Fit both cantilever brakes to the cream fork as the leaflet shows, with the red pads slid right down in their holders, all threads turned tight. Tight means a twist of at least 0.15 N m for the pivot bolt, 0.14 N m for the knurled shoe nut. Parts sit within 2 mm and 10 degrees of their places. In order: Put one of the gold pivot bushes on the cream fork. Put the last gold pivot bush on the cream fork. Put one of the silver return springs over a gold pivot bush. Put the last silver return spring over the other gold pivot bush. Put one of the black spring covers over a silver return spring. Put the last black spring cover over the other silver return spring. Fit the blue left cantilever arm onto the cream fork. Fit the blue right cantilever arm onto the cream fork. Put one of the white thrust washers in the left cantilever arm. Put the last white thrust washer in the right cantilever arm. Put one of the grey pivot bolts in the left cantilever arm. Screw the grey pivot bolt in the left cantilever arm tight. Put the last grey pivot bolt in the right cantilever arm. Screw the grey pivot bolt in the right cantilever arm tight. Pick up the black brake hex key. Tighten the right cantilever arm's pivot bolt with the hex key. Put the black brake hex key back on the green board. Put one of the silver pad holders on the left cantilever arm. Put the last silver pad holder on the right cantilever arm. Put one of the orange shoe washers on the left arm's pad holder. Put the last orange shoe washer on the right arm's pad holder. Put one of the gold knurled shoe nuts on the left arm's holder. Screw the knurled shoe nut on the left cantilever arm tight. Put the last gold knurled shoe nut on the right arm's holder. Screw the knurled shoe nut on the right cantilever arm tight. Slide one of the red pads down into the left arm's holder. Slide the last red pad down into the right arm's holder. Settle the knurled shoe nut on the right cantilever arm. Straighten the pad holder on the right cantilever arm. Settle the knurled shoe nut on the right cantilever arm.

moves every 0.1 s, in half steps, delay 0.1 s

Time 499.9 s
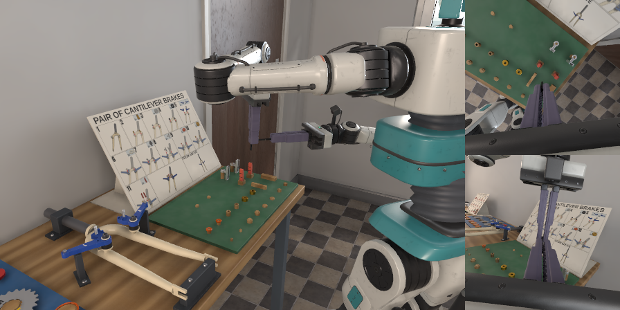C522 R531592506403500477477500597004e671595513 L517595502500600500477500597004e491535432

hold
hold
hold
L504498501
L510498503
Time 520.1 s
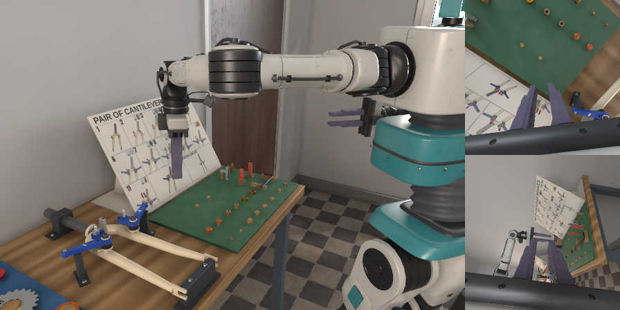C522 R582582527403500477500600500022e719578521 L465604464497600501518502402023e501525394

L569514605499550502500
L569516605502548501500
L569518605502546501500
L566522603500542503500
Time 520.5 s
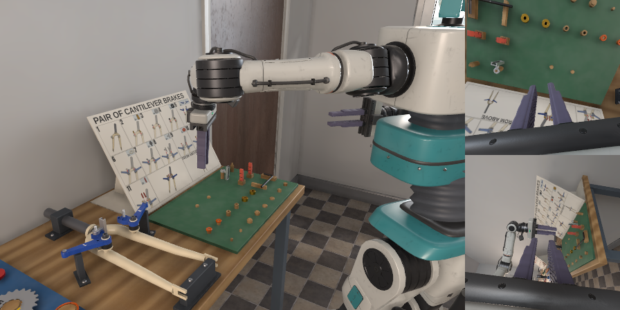C522 R582582527403500477500600500022e719578521 L483608490496600502476501403023e493532414

L562526598499538502500e486518594
L551526580499532502500e494514582
L532524554502524501500
L518522526502514501500
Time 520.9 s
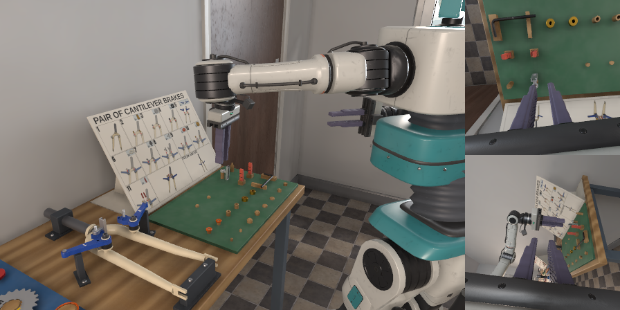C522 R582582527403500477500600500022e719578521 L494614508495600502452500412023e491536432

hold
hold
L500500500
hold
L500506500
